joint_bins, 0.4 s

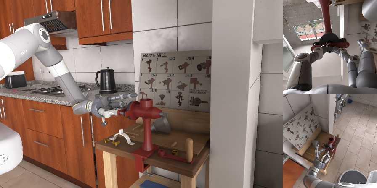R joints -40 60 -13 93 -103 114 33, 600 12 170, 16 -99 4, 97 17 18, 16, tips 0 -21 175, 30 94 177, 0 18 177, -30 94 176. Torso joints 796. Base. Camera 10 -628 389, 73 66 -18, 66 -75 -4

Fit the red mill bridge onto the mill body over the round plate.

129 128 128 129 128 127 129 2 128 128 128 128 128 128 128 128 128 128 128 128 128 128 128 128
